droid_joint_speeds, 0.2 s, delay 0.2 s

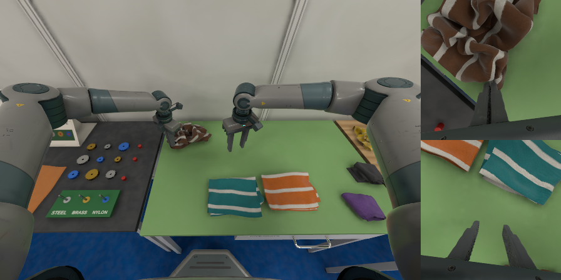R joints 89 30 -100 105 -94 80 55, 581 -114 923, 1 -1 -100, -35 94 -1, 50. L joints 88 31 -111 85 90 -68 18, 666 203 845, 0 1 -100, -59 -81 0, 3. Torso joints 743. Base. Head 0 48. Camera 135 1 1467, 67 0 -75, 0 -100 0

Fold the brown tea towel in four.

[0.00, 0.00, 0.00, 0.00, 0.00, 0.00, 0.00, 0.61, 0.08, 0.04, -0.11, 0.43, -0.13, 0.08, 0.85, 1.00, 0.002, 0.000, 0.000, 0.00, 0.00, 0.00]
